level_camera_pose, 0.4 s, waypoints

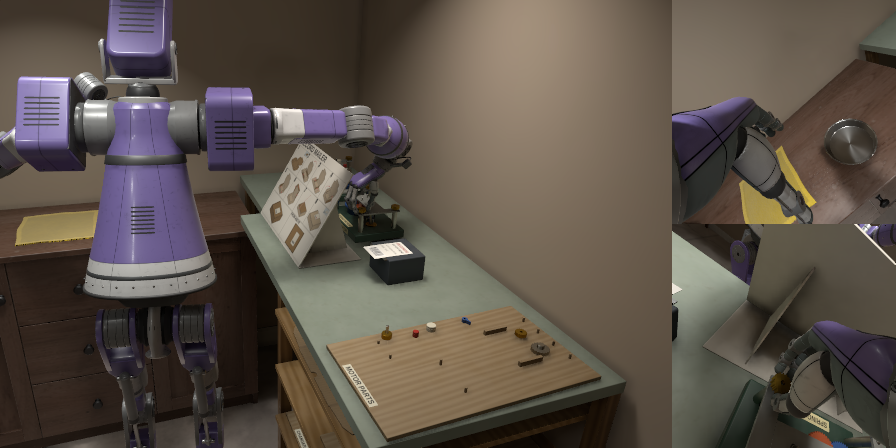R 106 617 1569, -1 100 1, -95 -1 -31, 24, tips 13 27 124, 24 68 126, 6 66 124, -10 41 58. L -672 480 1653, 0 100 0, 18 0 -98, 96, tips 15 12 123, 21 -106 124, 4 -106 125, -13 -107 122. Base. Camera 725, 2 39 92, 100 -4 0
R526654642499600501405499469024t500500500i500500500m500500500r500500500 L332620663500600500518500402096t500500500i500500500m500500500r500500500 B500500500

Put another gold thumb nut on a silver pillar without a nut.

R526654642499600500441499419022t502501500i499498499m501501500r500499508
